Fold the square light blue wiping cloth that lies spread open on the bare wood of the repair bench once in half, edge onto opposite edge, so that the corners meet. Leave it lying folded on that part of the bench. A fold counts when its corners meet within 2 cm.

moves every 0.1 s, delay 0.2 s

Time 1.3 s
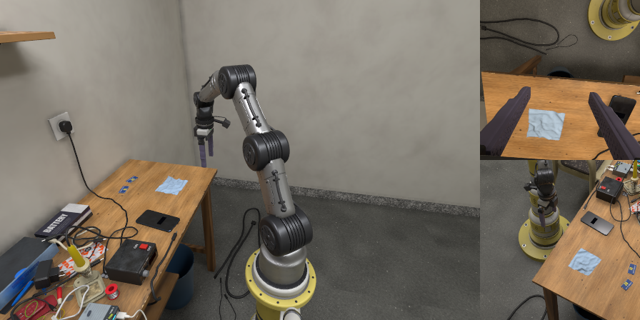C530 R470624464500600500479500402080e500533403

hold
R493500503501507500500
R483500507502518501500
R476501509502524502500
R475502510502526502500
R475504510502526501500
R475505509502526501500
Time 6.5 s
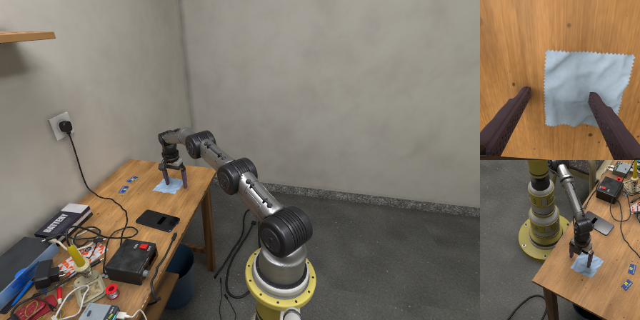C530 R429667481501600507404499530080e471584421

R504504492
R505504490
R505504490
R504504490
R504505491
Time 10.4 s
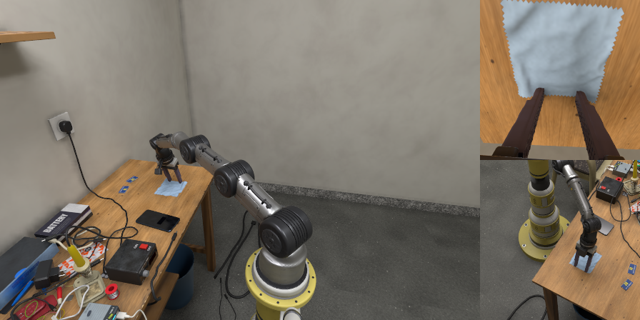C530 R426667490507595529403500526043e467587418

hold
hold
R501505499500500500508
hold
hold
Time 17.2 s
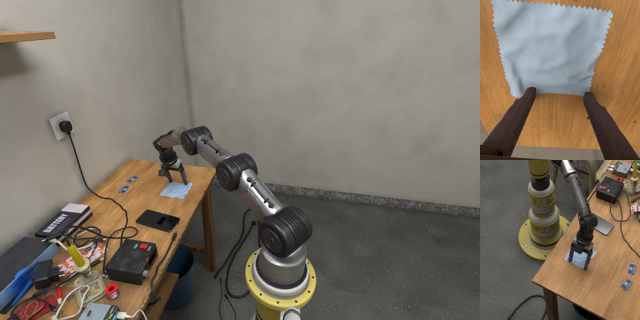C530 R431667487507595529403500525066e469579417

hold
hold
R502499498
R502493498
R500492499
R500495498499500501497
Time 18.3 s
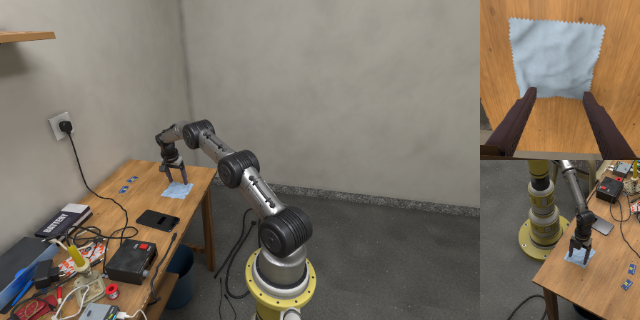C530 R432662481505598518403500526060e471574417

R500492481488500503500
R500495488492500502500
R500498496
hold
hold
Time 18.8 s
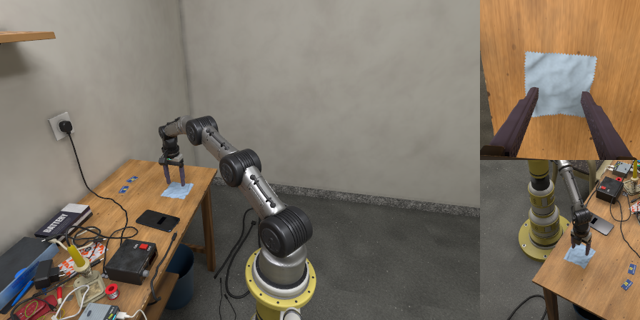C530 R432659472500600500403500525058e474571418

R501512502500499500500
R502523504500498500500
R503521503
R501512502
hold
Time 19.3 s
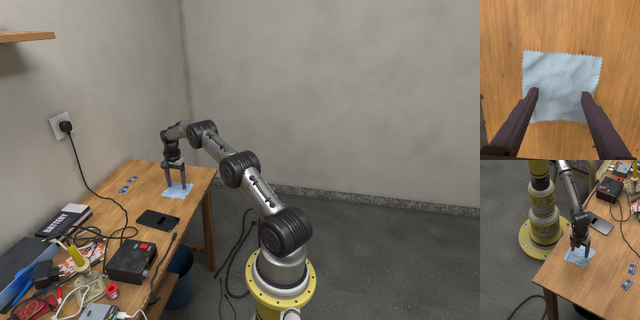C530 R432665473500600499403500524058e473575419

R500502499
hold
hold
hold
hold
R500501500
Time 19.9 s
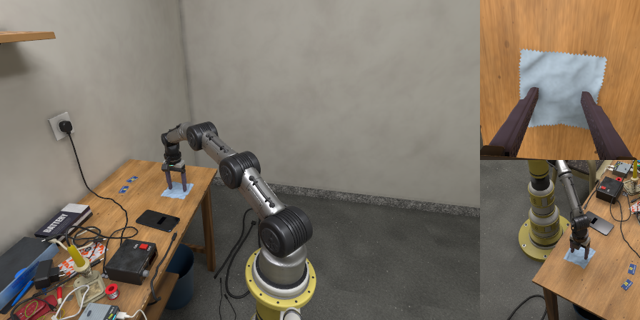C530 R432667473500600500403500524058e473576420

R500502500
R500503500
R500502500500500500508
R500503500
hold
R501504500
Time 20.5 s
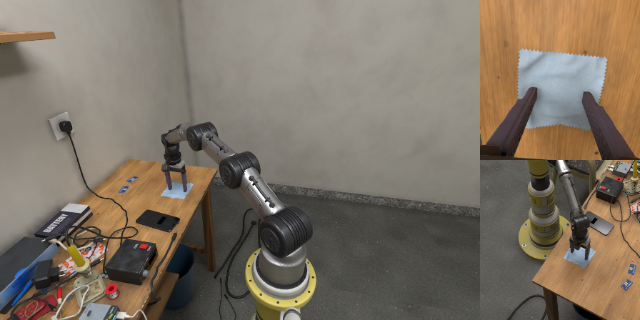C530 R432667473500600500403500524066e473577420

hold
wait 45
R501505500500499500507
hold
R501504499500500500500
R501503499
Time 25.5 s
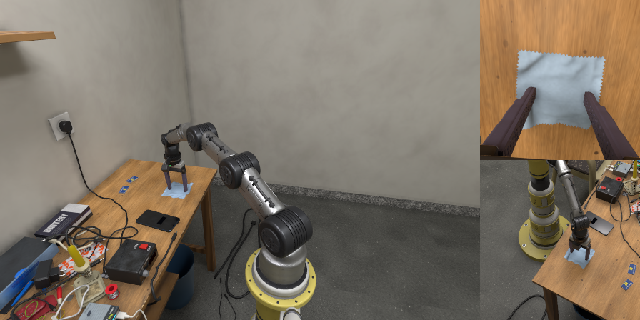C530 R432667474500600500403500523068e473577420

R501501499500500500507
hold
R500502499
R500503500
hold
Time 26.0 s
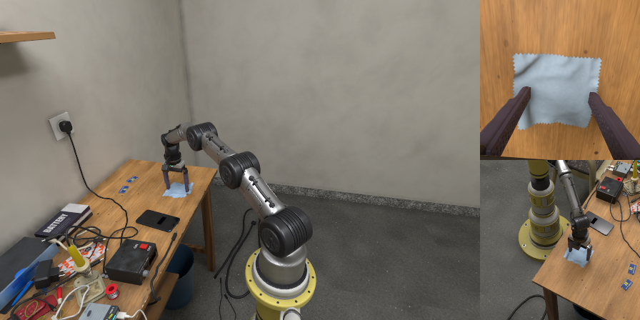C530 R432667474500600500403500523079e473577420

hold
R500495499
R500488499
R499489501
R501494500500500500484
R509491500500499500500
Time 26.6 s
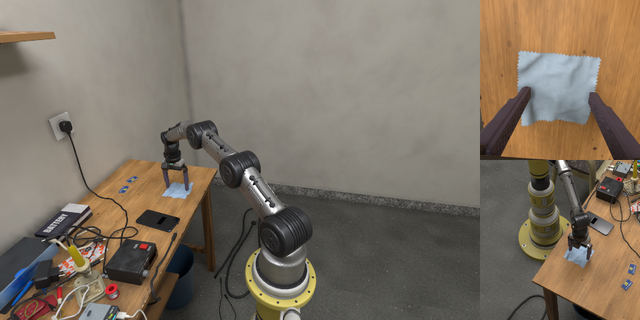C530 R432664473500600500403500523080e473575419

R515485500500498500500
R512489499
hold
hold
hold
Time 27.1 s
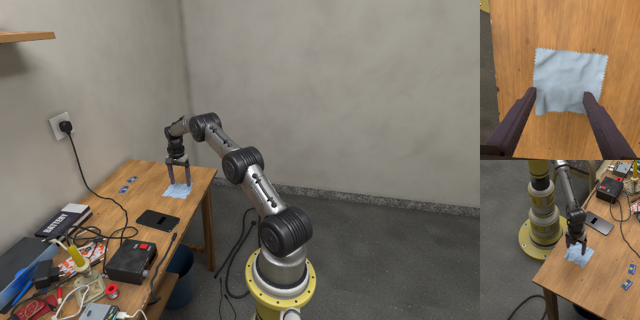C530 R437659473500600500402500522064e476569419

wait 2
R499509500
R499518499500501500500
R500517498
R500511499500501500500
hold
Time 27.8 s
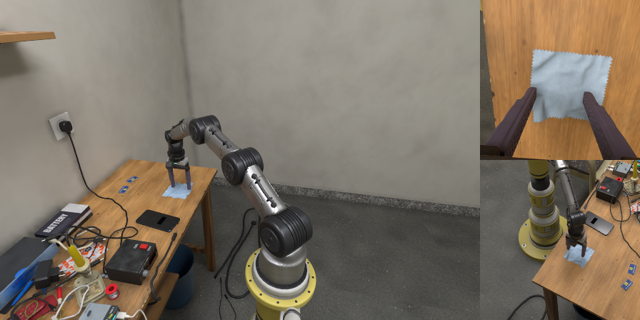C530 R437664473500600500403500522064e476571419

R500502500
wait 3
R500501500
R500502500
R500503500
R500503500500500500506
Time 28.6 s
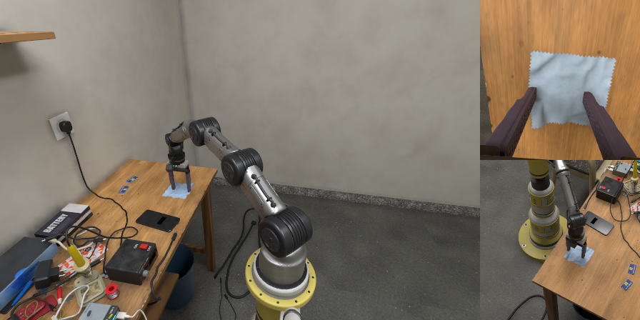C530 R437667473500600500403500523064e475573419

hold
R500502499
R500503499
R500503499500500500507
hold
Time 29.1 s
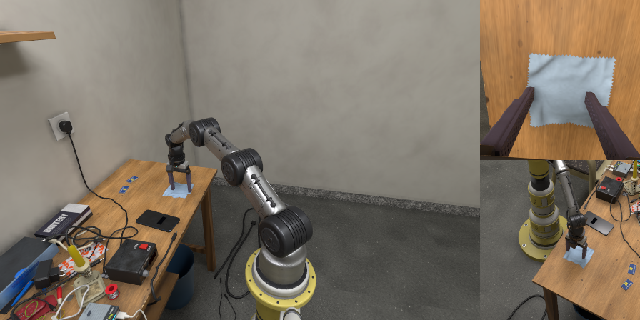C530 R436667473500600500403500523069e475573420

hold
R501504499
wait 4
R501496499
R501488499
R500483501
R500484501500498500494
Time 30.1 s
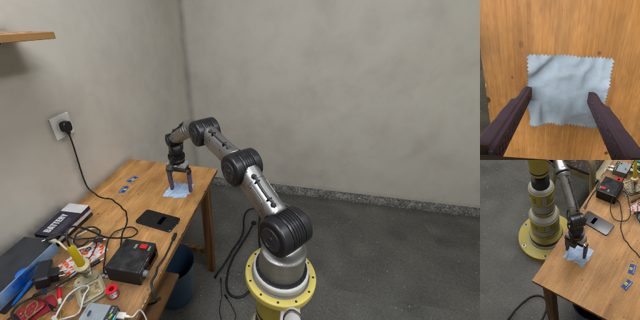C530 R437666473500600500403500523076e475573419

R500490503500489500500
R499495505500479501491
R499498506500474501500
R500498507501474500493
R500498507501474500500
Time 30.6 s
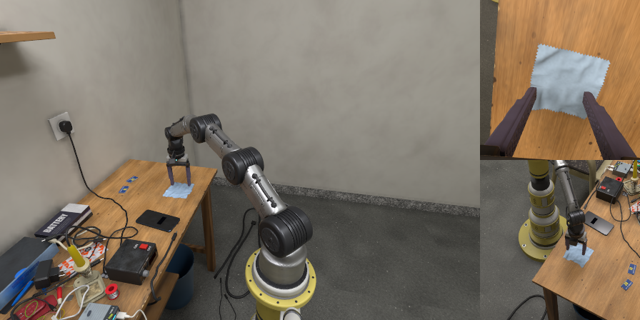C530 R436660474499600500400499502063e476570419

R500498507501474500494
R500498507501474500500
R499498507500474500493
R499498506500473501500
R499497506501473501494
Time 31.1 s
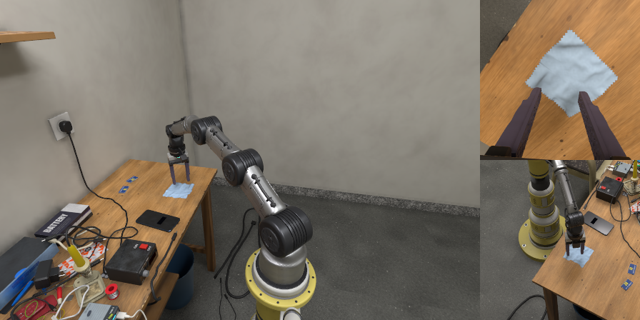C530 R436659478499600501411500454044e477572420

R500497506501474500500
R500498507501474500493
R500498507500474500500
R499498506500474500493
R500498506501474501500
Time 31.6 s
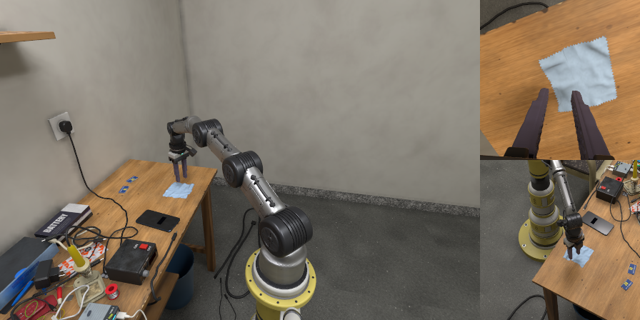C530 R436658481498600501445499417030e477575422

R500498506501475501500
R500498504501485500500
R500500501500495500500
hold
hold
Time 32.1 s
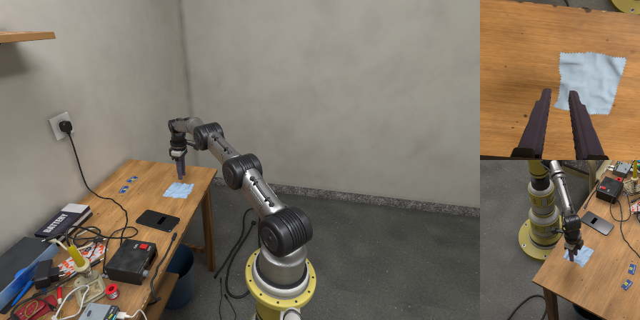C530 R436657484497600501480500402023e477578424

R500509496
R500517493
R500518495
R500515499
R500512500
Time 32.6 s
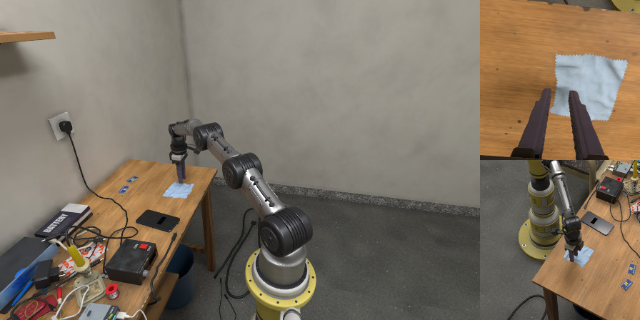C530 R436661482496600500481500402023e477578424

R500508500
R500505500
hold
hold
hold
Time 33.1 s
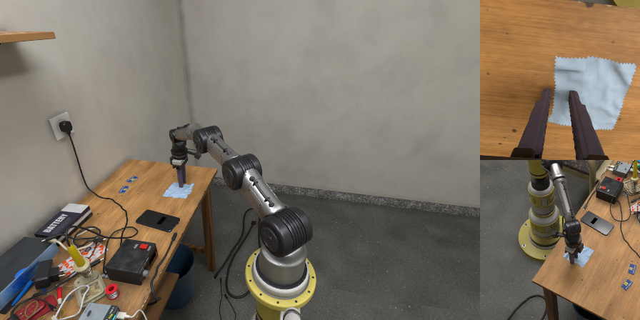C530 R436666482496600501480500402023e477581424

hold
hold
R500502500
R500503500
R500503500
R500502500500500500491
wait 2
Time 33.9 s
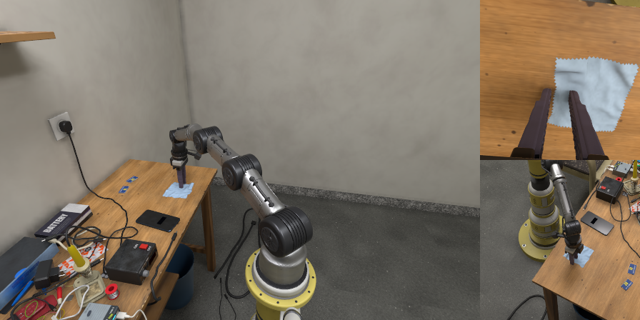C530 R436667482496600501480500402024e477582424

R500502500
R500503500500500500493
hold
R501504500500500500503
hold
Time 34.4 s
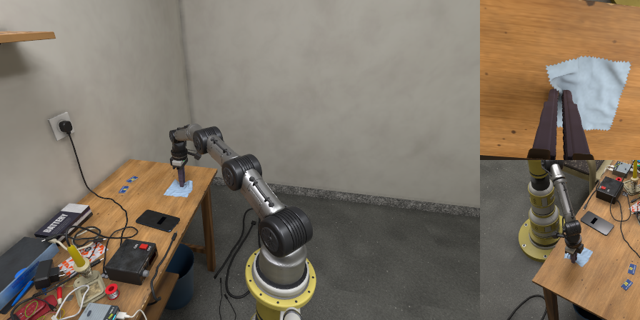C530 R436667482496600501480500402006e477582424

R501504499500500499495
hold
R500504500500500500500
hold
hold
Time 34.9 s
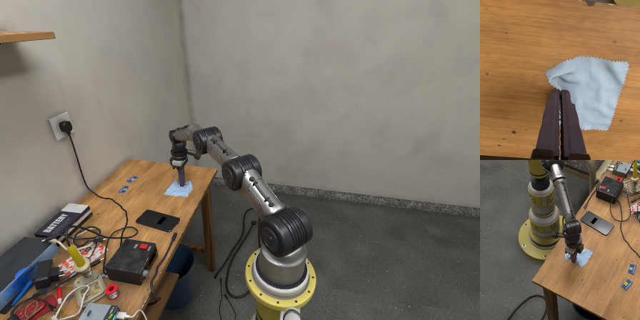C530 R436667482497600501480500402001e476582424

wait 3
R500495498
R500488497502500499500
R499484497507500499500
R499487494511500498500
R498488492514500497500
R499490491514500497500
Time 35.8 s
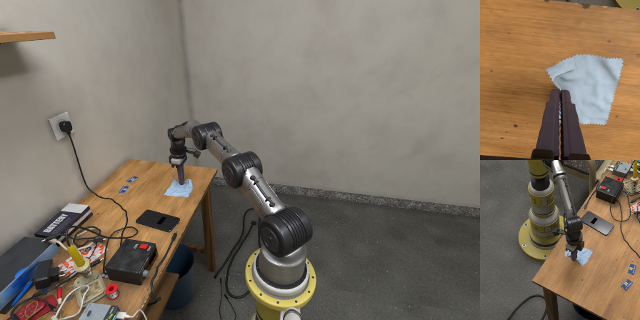C530 R436663481497600505480505402001e476576422

R498492489514500497500
R498494488514500497500
R497495488514500497500
R497497489513500497500
R498499492508500498500
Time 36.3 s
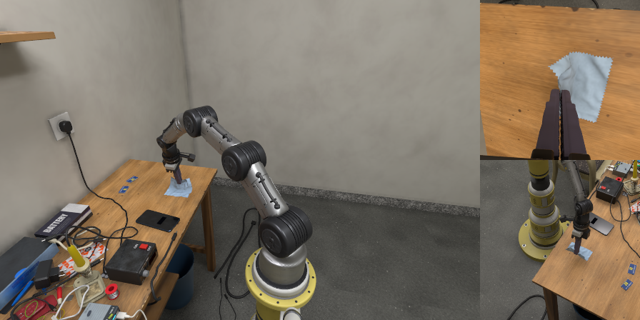C530 R435658476503595531481531407001e474560410

hold
hold
hold
hold
R500502495506500499500
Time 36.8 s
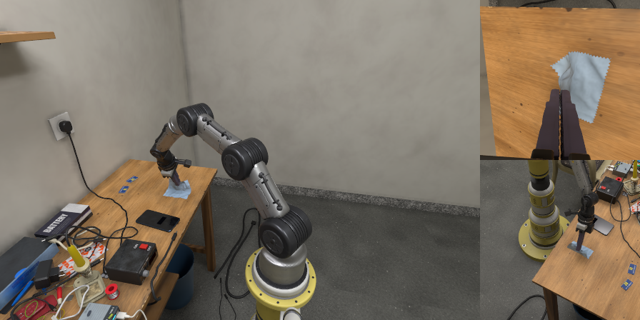C530 R434657473505590543483543411001e472558404

R499503490512500498500
R497505487514500497500
R497506488514500497500
R498507490514500497500
R498507492514500498500
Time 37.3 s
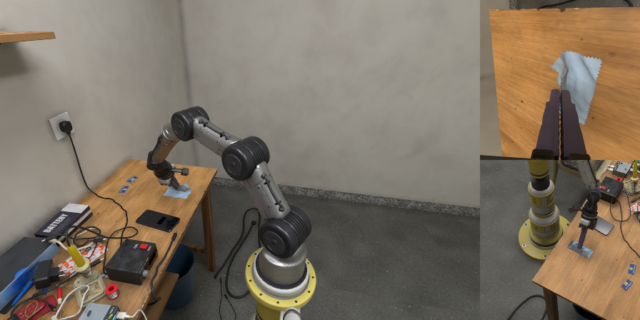C530 R433659468508582557484557420001e470558399

R499507494514500498500
R499507496513500498500
R499504498508500499500
hold
hold
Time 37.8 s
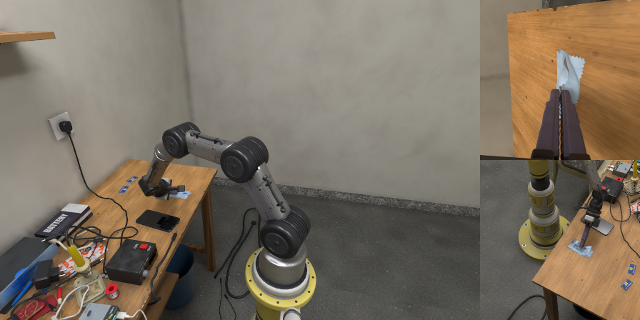C530 R433663465511565575488576436001e465566391

hold
hold
R500500500500500500512
hold
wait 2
R500499498
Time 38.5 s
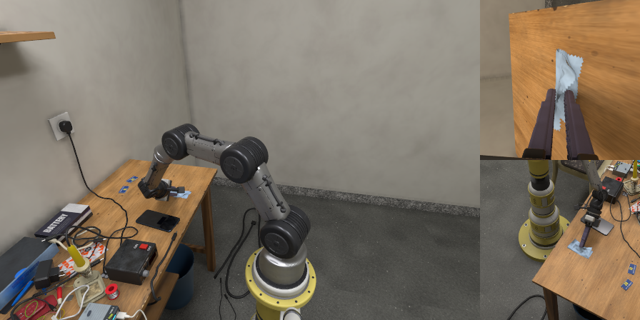C530 R432663465511564576487576437013e465567391

R500497495
R499492491
R498487486500501500503
R497484486498501500524
R496484491494500501500
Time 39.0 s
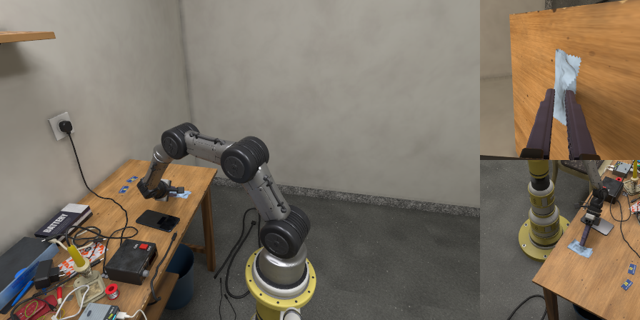C530 R432661463511564576487576437013e465565389

R496484495492500501528
R497483497491500501500
R496484497491500502528
R496484497491500502500
R497487497493500501500
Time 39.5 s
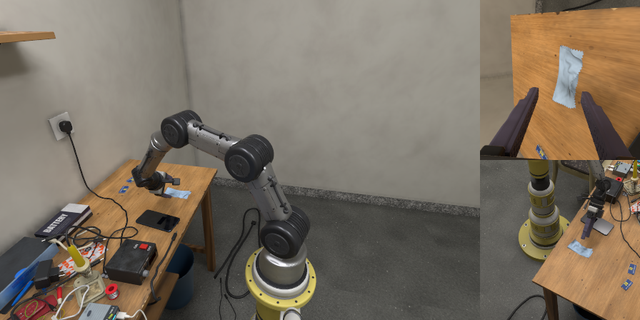C530 R430652458510572568486569429058e468556387

hold
R500499500499500500500
R500500500
hold
R501502501502506505500
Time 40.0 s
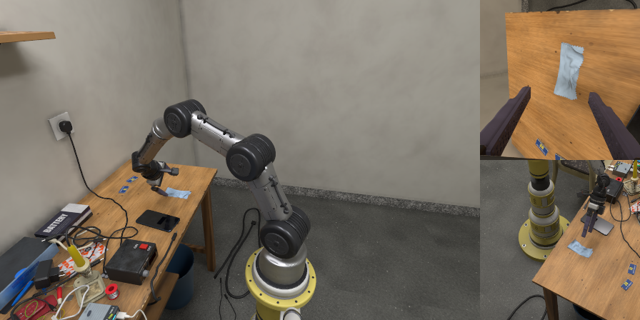C530 R429647457509579561485562423079e470550388

R504506504505517514500
R506508506507524520495
R507509507507527522500
R506509507507527522497
R506509507508527522500
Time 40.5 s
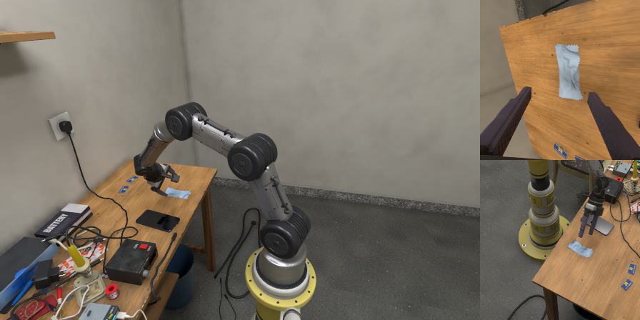C530 R431649458509576564458561433074e470553388

R507509506508527522500
R507509506508526523500
R507508506508526523495
R507508506507527522500
R507509506507527522497
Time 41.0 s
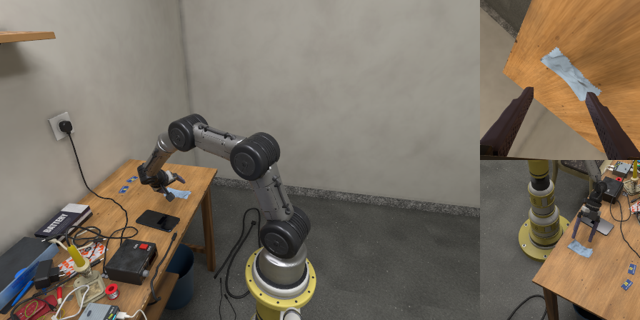C530 R434654462512571570412539475071e471560388

R508510506507527522500
R506507504506521517500
R503503502503510508500
hold
hold
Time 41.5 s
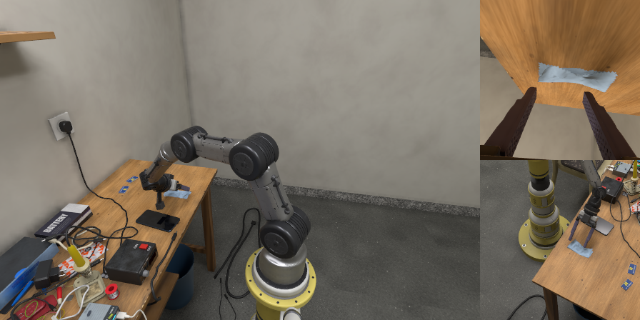C530 R438659465519567572403502524063e471568389

hold
R498499500494489497492
R496498501489479494483
R496497501487476492500
R496498501487476492492
